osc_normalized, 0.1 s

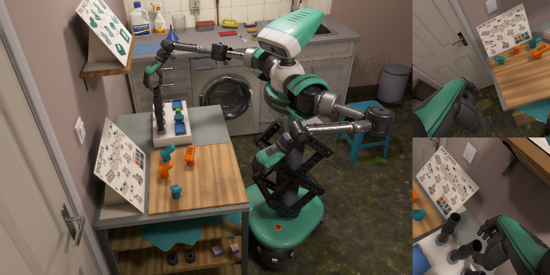R 642 -306 300, 2 4 -100, 97 23 3, 35, tips 14 20 124, 22 71 125, 3 70 126, -12 65 122, -28 68 109. L 336 421 231, 1 -20 -98, -100 -3 0, 29, tips 15 -16 125, 15 -77 126, 7 -44 74, -10 -41 66, -21 -39 59. Base. Camera 766 1347 1118, -18 -79 -58, -96 27 -6

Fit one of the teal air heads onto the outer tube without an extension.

[0.006, 0.092, 0.039, 0.021, -0.002, -0.108, -0.23, 0.003, -0.031, -0.005, -0.003, 0.032, -0.001, 0.002, 0.034, -0.001, 0.000, 0.042, 0.000, 0.003, 0.035, -0.003, 0.000, 0.000, 0.000, 0.000, 0.000, 0.000, 0.39, 0.000, 0.000, 0.000, 0.000, 0.000, 0.000, 0.000, 0.000, 0.000, 0.000, 0.000, 0.000, 0.000, 0.000, 0.000, 0.000, 0.000, 0.000]
